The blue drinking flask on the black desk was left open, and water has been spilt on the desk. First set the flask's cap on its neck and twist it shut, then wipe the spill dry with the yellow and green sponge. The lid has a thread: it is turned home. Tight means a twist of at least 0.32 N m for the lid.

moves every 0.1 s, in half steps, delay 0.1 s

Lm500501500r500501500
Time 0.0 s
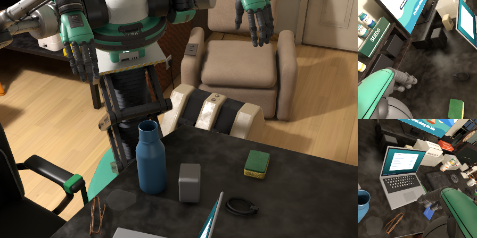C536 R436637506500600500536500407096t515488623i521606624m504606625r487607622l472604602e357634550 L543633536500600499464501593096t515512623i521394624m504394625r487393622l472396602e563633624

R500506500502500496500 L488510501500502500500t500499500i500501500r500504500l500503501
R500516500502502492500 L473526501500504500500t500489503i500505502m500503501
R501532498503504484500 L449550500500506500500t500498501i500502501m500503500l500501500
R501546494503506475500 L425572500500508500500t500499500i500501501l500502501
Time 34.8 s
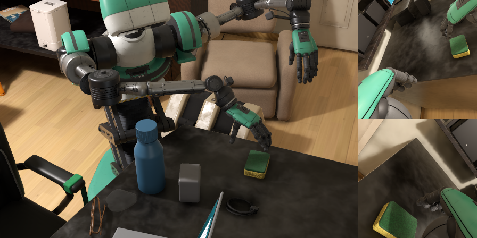C536 R547719521505598479592487463096t515489624i521600626m504604625r488605622l472603603e437676538 L592689578500600500490500600096t516512623i521394624m504394625r487394622l472396603e564670675

hold
hold
hold
hold
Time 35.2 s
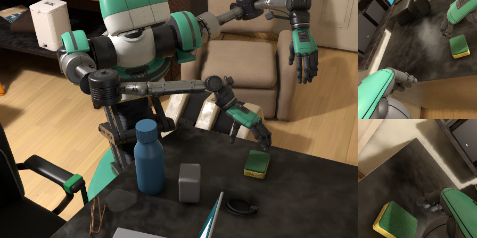C536 R547719521505598479592487463096t515489624i521600626m504604625r488605622l472603603e437676538 L592689578500600500490500600096t516512623i521394624m504394625r487394622l472396603e564670675

hold
hold
hold
hold
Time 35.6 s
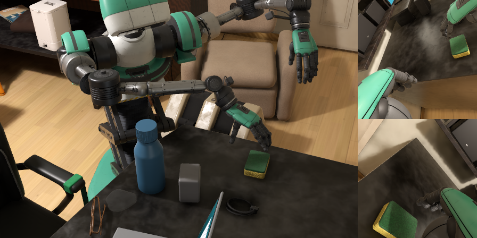C536 R547719521505598479592487463096t515489624i521600626m504604625r488605622l472603603e437676538 L592689578500600500490500600096t516512623i521394624m504394625r487394622l472396603e564670675

hold
hold
hold
hold
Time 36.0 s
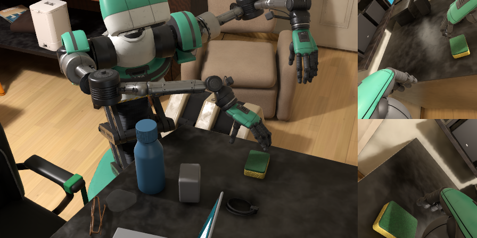C536 R547719521505598479592487463096t515489624i521600626m504604625r488605622l472603603e437676538 L592689578500600500490500600096t516512623i521394624m504394625r487394622l472396603e564670675

hold
hold
hold
hold
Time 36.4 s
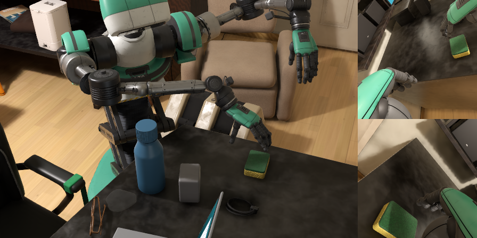C536 R547719521505598479592487463096t515489624i521600626m504604625r488605622l472603603e437676538 L592689578500600500490500600096t516512623i521394624m504394625r487394622l472396603e564670675

hold
hold
hold
hold
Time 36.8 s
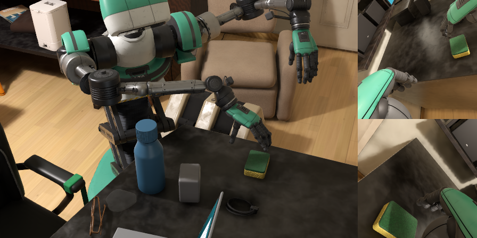C536 R547719521505598479592487463096t515489624i521600626m504604625r488605622l472603603e437676538 L592689578500600500490500600096t516512623i521394624m504394625r487394622l472396603e564670675

hold
hold
hold
hold
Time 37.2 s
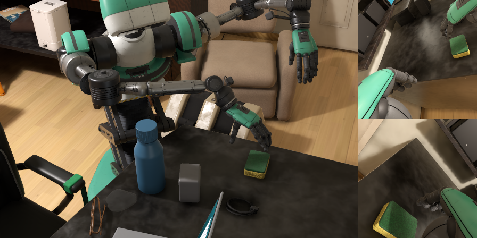C536 R547719521505598479592487463096t515489624i521600626m504604625r488605622l472603603e437676538 L592689578500600500490500600096t516512623i521394624m504394625r487394622l472396603e564670675

hold
hold
hold
hold
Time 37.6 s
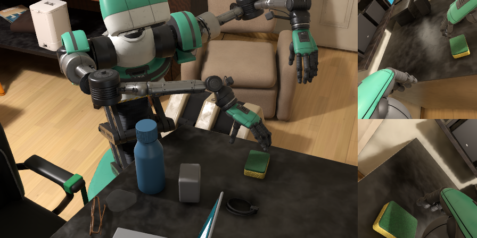C536 R547719521505598479592487463096t515489624i521600626m504604625r488605622l472603603e437676538 L592689578500600500490500600096t516512623i521394624m504394625r487394622l472396603e564670675

hold
hold
hold
hold
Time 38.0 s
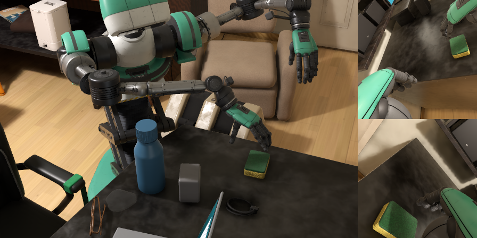C536 R547719521505598479592487463096t515489624i521600626m504604625r488605622l472603603e437676538 L592689578500600500490500600096t516512623i521394624m504394625r487394622l472396603e564670675

hold
hold
hold
hold
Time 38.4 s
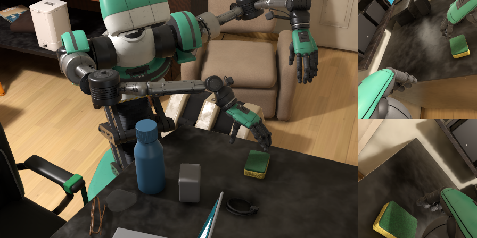C536 R547719521505598479592487463096t515489624i521600626m504604625r488605622l472603603e437676538 L592689578500600500490500600096t516512623i521394624m504394625r487394622l472396603e564670675

hold
hold
hold
hold
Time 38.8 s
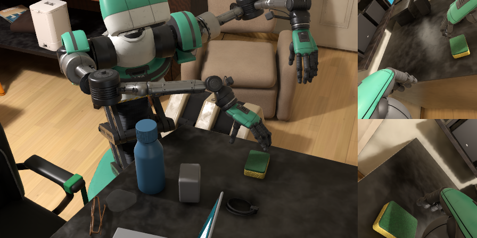C536 R547719521505598479592487463096t515489624i521600626m504604625r488605622l472603603e437676538 L592689578500600500490500600096t516512623i521394624m504394625r487394622l472396603e564670675

hold
hold
hold
hold
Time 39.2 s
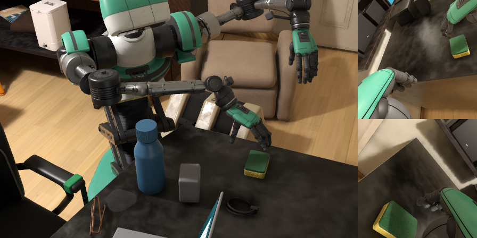C536 R547719521505598479592487463096t515489624i521600626m504604625r488605622l472603603e437676538 L592689578500600500490500600096t516512623i521394624m504394625r487394622l472396603e564670675

hold
hold
hold
hold
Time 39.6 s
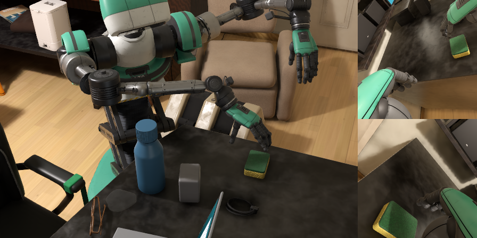C536 R547719521505598479592487463096t515489624i521600626m504604625r488605622l472603603e437676538 L592689578500600500490500600096t516512623i521394624m504394625r487394622l472396603e564670675

hold
hold
hold
hold
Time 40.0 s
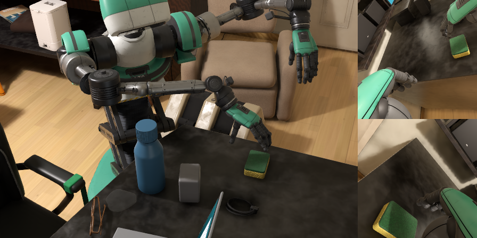C536 R547719521505598479592487463096t515489624i521600626m504604625r488605622l472603603e437676538 L592689578500600500490500600096t516512623i521394624m504394625r487394622l472396603e564670675

hold
hold
hold
hold
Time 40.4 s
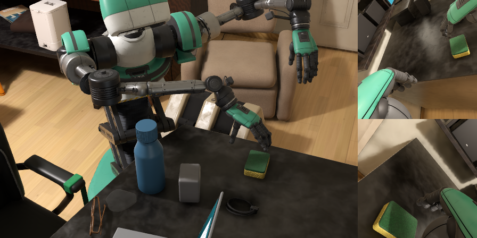C536 R547719521505598479592487463096t515489624i521600626m504604625r488605622l472603603e437676538 L592689578500600500490500600096t516512623i521394624m504394625r487394622l472396603e564670675

hold
hold
hold
hold
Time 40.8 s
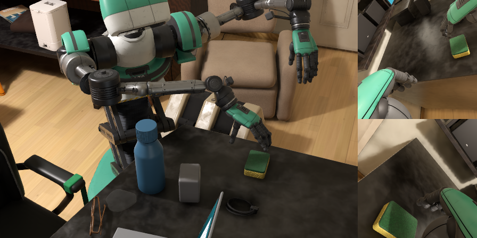C536 R547719521505598479592487463096t515489624i521600626m504604625r488605622l472603603e437676538 L592689578500600500490500600096t516512623i521394624m504394625r487394622l472396603e564670675

hold
hold
hold
hold
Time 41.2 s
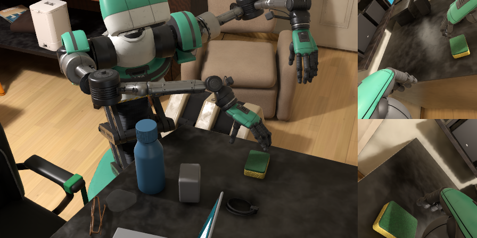C536 R547719521505598479592487463096t515489624i521600626m504604625r488605622l472603603e437676538 L592689578500600500490500600096t516512623i521394624m504394625r487394622l472396603e564670675

hold
hold
hold
hold
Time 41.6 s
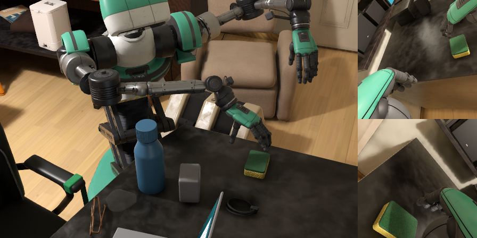C536 R547719521505598479592487463096t515489624i521600626m504604625r488605622l472603603e437676538 L592689578500600500490500600096t516512623i521394624m504394625r487394622l472396603e564670675

hold
hold
hold
hold
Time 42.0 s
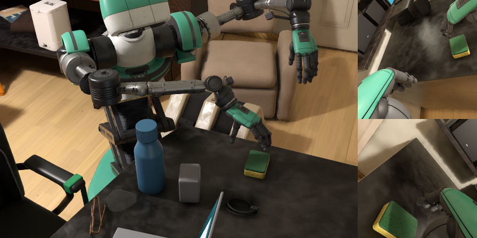C536 R547719521505598479592487463096t515489624i521600626m504604625r488605622l472603603e437676538 L592689578500600500490500600096t516512623i521394624m504394625r487394622l472396603e564670675

hold
hold
hold
hold
